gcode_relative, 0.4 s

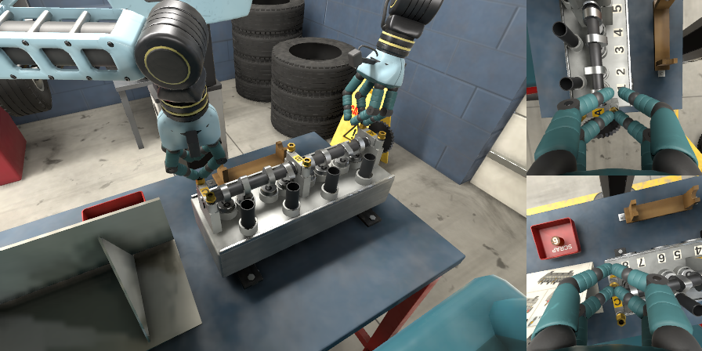R 407 -120 196, -28 6 -96, 20 98 0, 0, tips 19 -8 128, 19 3 127, -19 7 129, -19 -7 129. L 422 226 195, -2 -29 -96, -100 8 -1, 4, tips 19 12 129, 19 -8 129, -19 -8 128, -19 7 129. Base. Camera 796 -202 509, -66 35 -66, 48 88 0

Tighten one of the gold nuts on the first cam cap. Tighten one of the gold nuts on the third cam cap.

T1 G91 G1 X0.0 Y0.0 Z0.0 A0.0 B0.0 C0.0 S6.3
T1 M100 (thumb) 0.0 -13.0 5.7
T1 M100 (index) 0.0 17.9 8.9
T1 M100 (middle) 0.0 17.5 10.0
T1 M100 (ring) 0.0 -16.9 9.9
T2 G91 G1 X-0.3 Y-0.1 Z0.1 A0.0 B0.2 C-0.1 S0.0
T2 M100 (thumb) 0.0 -1.9 -0.4
T2 M100 (index) 0.0 2.7 -0.6
T2 M100 (middle) 0.0 2.9 -1.6
T2 M100 (ring) 0.0 -2.5 -1.5
